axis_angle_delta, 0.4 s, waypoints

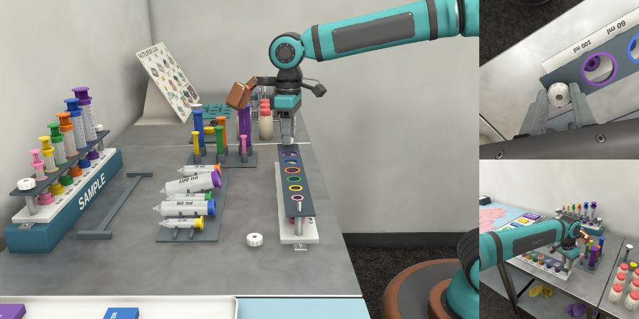R 492 -298 85, 0 0 -100, 62 78 0, 28. Camera 941 641 430, -29 -88 -36, -94 33 -4

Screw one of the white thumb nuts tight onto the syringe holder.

position: 0.1 -0.1 0.1; rotation: -0.20 -0.35 -0.91 1.5; gripper: 3.8
